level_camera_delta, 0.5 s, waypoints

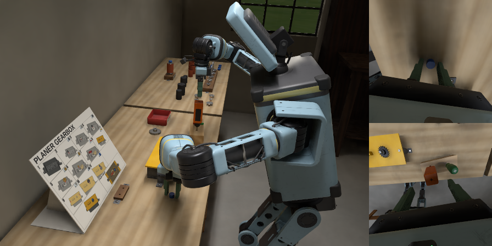R 94 533 1452, 0 100 0, 3 0 100, 84. L -14 798 1022, -1 100 0, -93 -1 36, 34. Base. Camera 815, 2 44 90, 100 -4 0

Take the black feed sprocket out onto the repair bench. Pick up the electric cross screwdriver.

R501500501 L498423525500500500525 B500500500
